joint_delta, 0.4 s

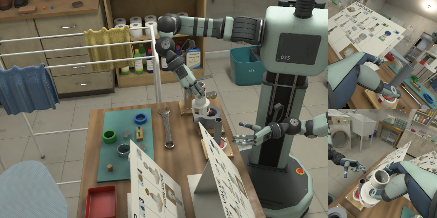R joints 127 86 76 105 72 -37 -75, 403 -325 279, -24 43 -87, 88 48 0, 34, tips 14 14 104, 20 60 105, 5 60 105, -9 36 47. L joints 74 11 46 100 -51 26 -27, 411 -171 123, -12 -99 -9, -99 12 0, 78, tips 13 7 104, 20 -82 107, 5 -86 105, -8 -34 56. Torso joints 740. Base. Camera 1326 -134 950, -74 -26 -62, -29 95 -6

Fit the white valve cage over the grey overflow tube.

R491378486458489397426485t502521495i499489497m500491497r500500500 L500500500500500500500501t500500500i500496499m500500500r500500500 B500500500
